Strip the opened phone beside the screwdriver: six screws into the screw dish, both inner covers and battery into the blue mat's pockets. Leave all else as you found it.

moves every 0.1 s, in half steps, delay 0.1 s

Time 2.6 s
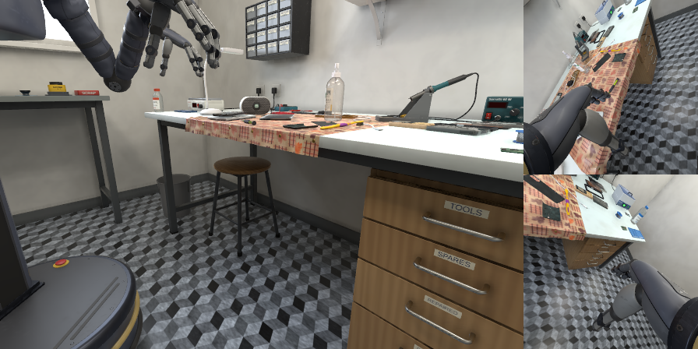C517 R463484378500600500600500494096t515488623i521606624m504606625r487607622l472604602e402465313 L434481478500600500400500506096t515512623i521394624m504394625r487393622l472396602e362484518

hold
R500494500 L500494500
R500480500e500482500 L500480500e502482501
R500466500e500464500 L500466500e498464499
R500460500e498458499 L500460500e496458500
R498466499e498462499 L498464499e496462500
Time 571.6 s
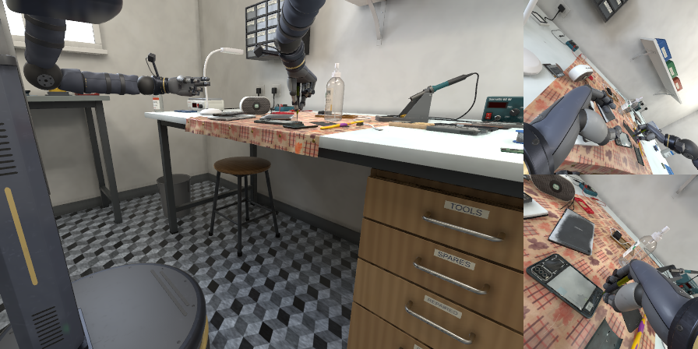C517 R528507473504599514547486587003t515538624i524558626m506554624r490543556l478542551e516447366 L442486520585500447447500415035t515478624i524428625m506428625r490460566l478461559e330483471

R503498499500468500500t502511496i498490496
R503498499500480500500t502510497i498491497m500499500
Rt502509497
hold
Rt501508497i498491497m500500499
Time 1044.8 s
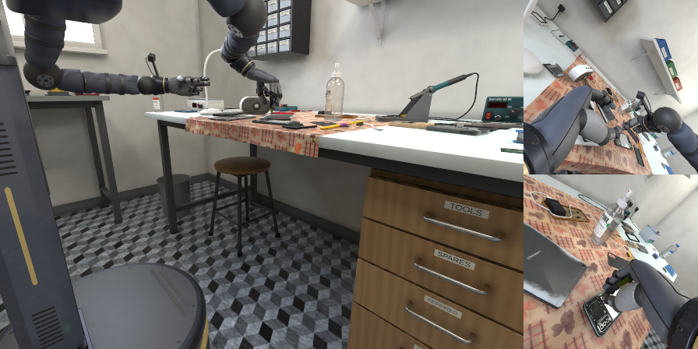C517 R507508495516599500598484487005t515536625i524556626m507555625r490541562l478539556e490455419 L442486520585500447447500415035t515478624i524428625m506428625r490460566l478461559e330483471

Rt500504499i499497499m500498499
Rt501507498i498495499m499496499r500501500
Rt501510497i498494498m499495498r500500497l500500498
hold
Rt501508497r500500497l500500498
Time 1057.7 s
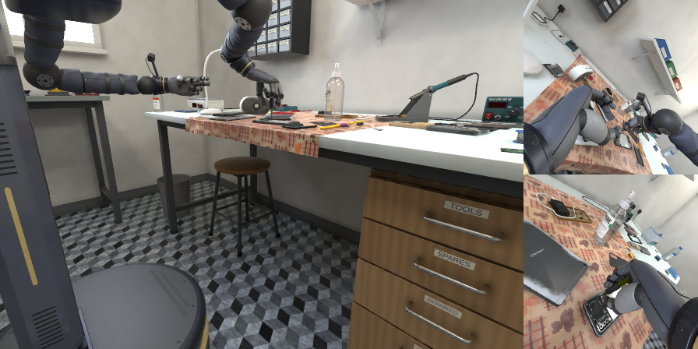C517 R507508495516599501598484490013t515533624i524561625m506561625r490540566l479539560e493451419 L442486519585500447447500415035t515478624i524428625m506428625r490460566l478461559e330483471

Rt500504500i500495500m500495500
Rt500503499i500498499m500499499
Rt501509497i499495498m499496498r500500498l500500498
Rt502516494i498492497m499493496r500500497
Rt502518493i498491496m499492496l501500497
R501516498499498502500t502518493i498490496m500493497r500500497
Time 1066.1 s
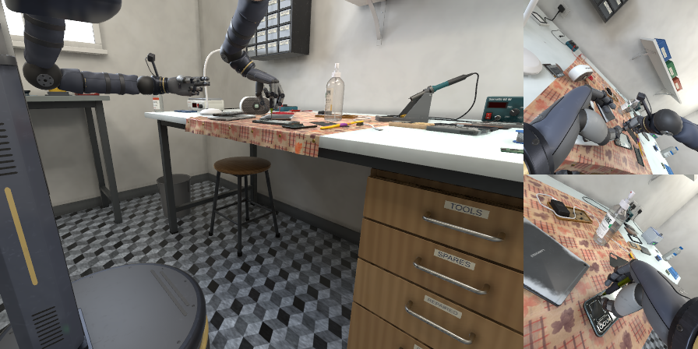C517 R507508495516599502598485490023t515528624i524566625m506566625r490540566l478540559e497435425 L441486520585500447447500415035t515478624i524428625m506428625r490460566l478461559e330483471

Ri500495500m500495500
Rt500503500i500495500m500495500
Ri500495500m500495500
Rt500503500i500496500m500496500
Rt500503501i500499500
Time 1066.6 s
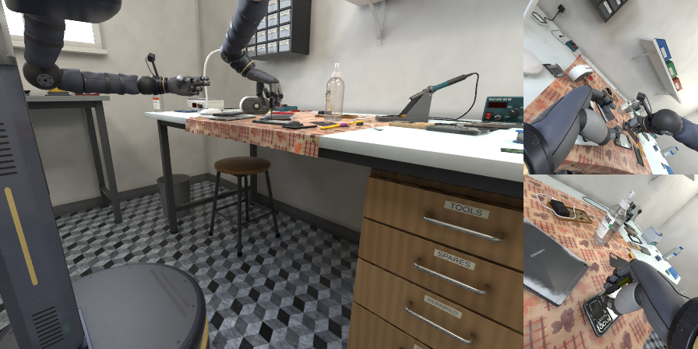C517 R507508495516599502598484490010t515533624i524558626m506558625r490540566l478540559e497435425 L442486519585500447447500415035t515478624i524428625m506428625r490460566l478461559e330483471

Rt500503501m500499500
Rt499500500i500498500
Rt500507497i499494498m500496498r500500499l501500499
Rt501514495i498491497m499492497r500500497l501500497
Rt502515494i498491496m499492496
R499516497499498502500t502517493i498490496m499492496r500500497
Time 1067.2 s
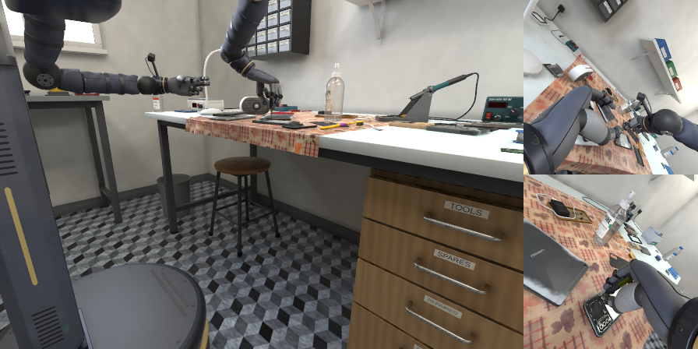C517 R507508495516599502598484490005t515536624i524556626m506555625r490540565l479540558e497435425 L442486520585500447447500415035t515478624i524428625m506428625r490460566l478461559e330483471

R499516497499494502500r500500497l500500498
R499516497499488502500t502518493i498489496m500493497l501500498
R499516497499482502500r500500497l501501498
R501516498499478502500r500501497l500501498
R501516498499476502500
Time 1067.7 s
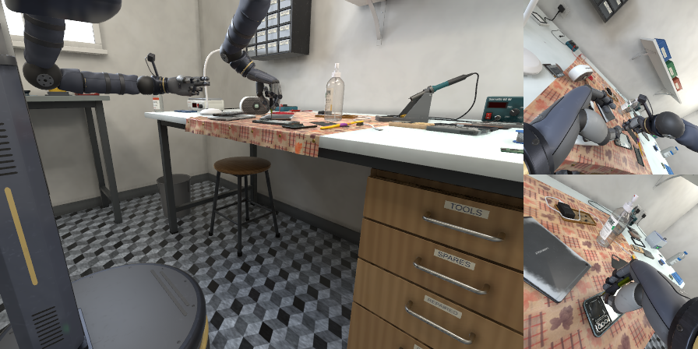C517 R507508495516599503599484499002t515537623i525556625m506553624r490540561l479540555e499434423 L441486519585500447447500415035t515478624i524428625m506428625r490460566l478461559e330483471

R500516496499472502500t501517494m500495497r500501497l500500498
R500516496497466501500t501516495i497491497m500495498l500501498
R500516496497464501500e524484477
R500516496499462502500t500513495i497491497r500501499l500501499
R502516497499460502500t499511496i498492497m500497498
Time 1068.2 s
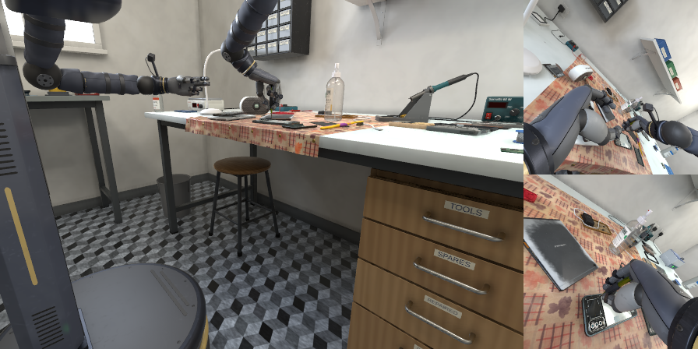C517 R507508495515599507595484526002t517537624i524556626m506552624r490541557l478541552e505431417 L442486519585500447447500415035t515478624i524428625m506428625r490460566l478461559e330483471

R502516497499458502500t498508497i499493497m500499499r500501499
R500516496499460502500t497506498i499494498m500501500r499501499
R500516496499460502500t496506498
R502516497499460502500t497508497i498494498m500498499e519488470
R503516495499460502500t498509497i498493498e517484473
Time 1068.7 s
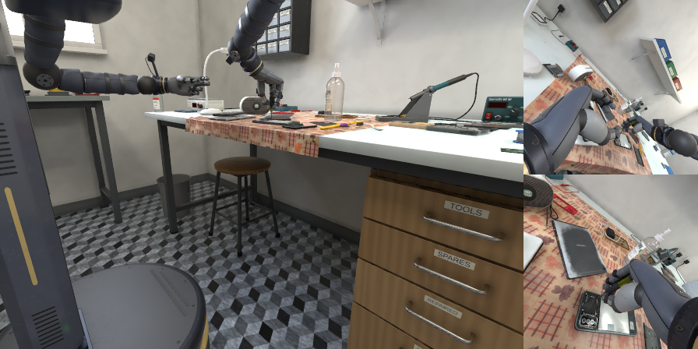C517 R507508494511599512579484559003t517537624i524556626m506553624r490543556l478542551e512427409 L442486519585500447447500415035t515478624i524428625m506428625r490460566l478461559e330483471

R503516495497460501500t499510496m500496498
R503516495497460501500t500511496i498492497m500495498
R503516495499460502500
R503516495499458502500m500496499
R502516497497458501500m500497499e506484490
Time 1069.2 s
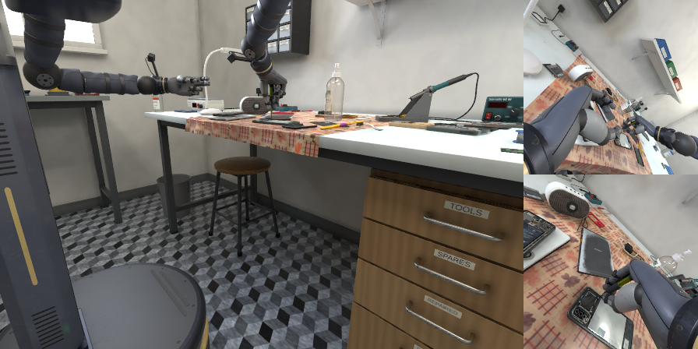C517 R507508494506599515552484584002t517537624i524556626m506552624r489543556l478542551e516423402 L442486520585500447447500415035t515478624i524428625m506428625r490460566l478461559e330483471

R502516497497460501500e503482499
R500516496499460502500t497511497e502482501
R503516495499460502500e500482504
R502516497497460501500e496484509
R502516497497460501500t497509497i499493498m500498499e493484519
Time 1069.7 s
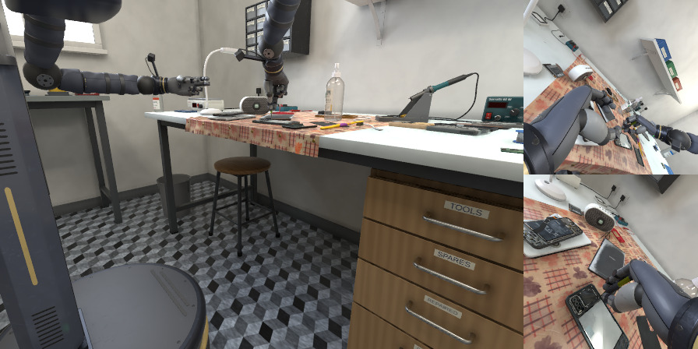C517 R507508494500599516516484597002t517537624i524556626m505552624r489543556l478542551e517416401 L442486520585500447447500415035t515478624i524428625m506428625r490460566l478461559e330483471

R502516497497460501500t497506497i499494498m501499499
R501516498497460501500t497505498i499495498
R501516498499460502500t498503499i498496499m501499500r500500502l501499501
R501516498499462502500t501506498i498495498m500498499l501499502
R501516498497464501500t501510497i498493498m500496498l501500501e491516518 Le500498500
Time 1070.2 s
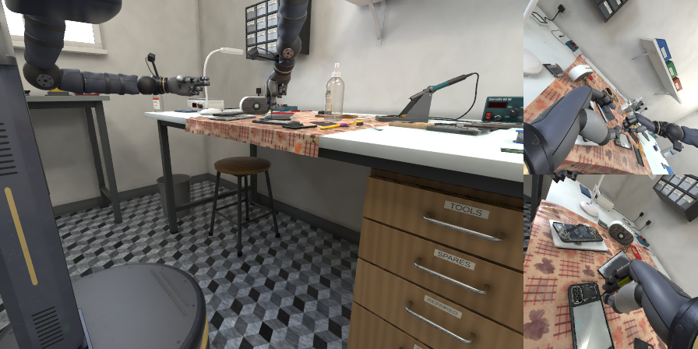C517 R508508494495599515480484597003t515536624i525556626m506553625r489543556l478542551e515411406 L442486520585500447447500415035t515478624i524428625m506428625r490460566l478461559e330483471

R499516497497468501500m500497499r500500499e494526510
R499516497497472501500t500509497m500498499l500501499e494526506
R498516496498476499500e496526507
R498516496498480499500t499507498i498493498m500499500r500501499l500500499e496524507
R498516496497484501500i498494498m500501500e496524502
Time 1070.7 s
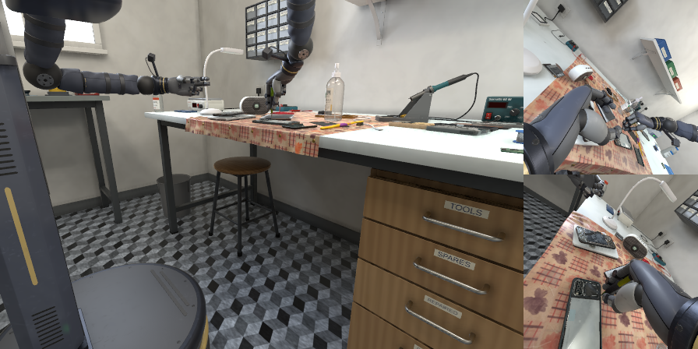C517 R508508494491599513454484587002t516537624i525556626m506552624r490542557l478542552e513415409 L442486520585500447447500415035t515478624i524428625m506428625r490460566l478461559e330483471

R498516496499490502500t498506498e497520505
Rt498505499r500499501l501500501e499516502
R498516496497498501500i499494498m500501501l501499501
hold
Rr500500501l500500501
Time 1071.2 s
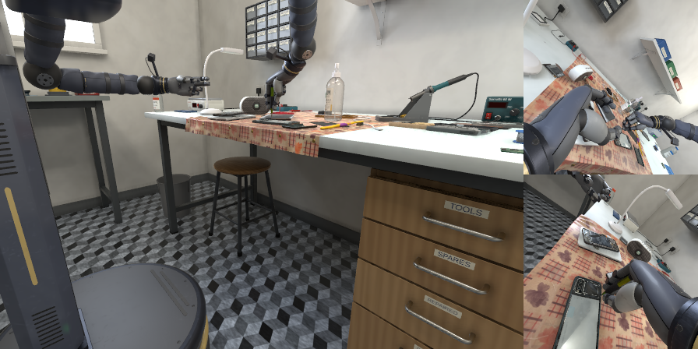C517 R508508494490599513448484584003t515537624i524557626m506552624r490542557l479541552e513417409 L442486519585500447447500415035t515478624i524428625m506428625r490460566l478461559e330483471

Rt500503499i499495498m501502501r500500501l500500501
Rt500502499r500499502l500500502
Rt500501499i499498499m500501500r500500501l500500501
Rt500501500i499500500m499500500r500500499l500500499
Rt500499500i500501500m500502500
Rt500497500i500502500m500503500
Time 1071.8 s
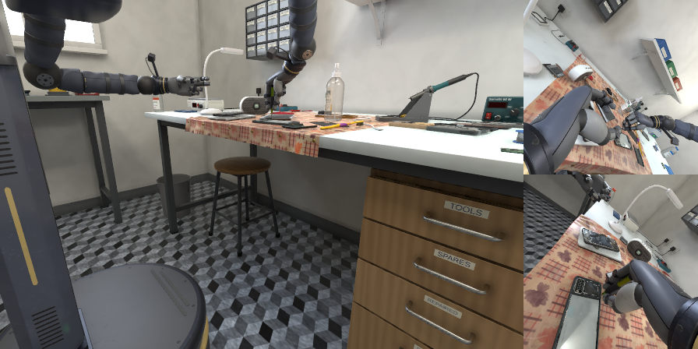C517 R508508494490599512447484584004t515536624i525558626m506552624r490542559l478541553e513417410 L442486520585500447447500415035t515478624i524428625m506428625r490460566l478461559e330483471

Rt500496500i500504500m500505501
Rt500492500i500509499m500512501r500500502l500500501
Rt500494500i499508499m500515501r500500503l501499504
Ri499504499m501511500r500499504
Rm501504500r500500504
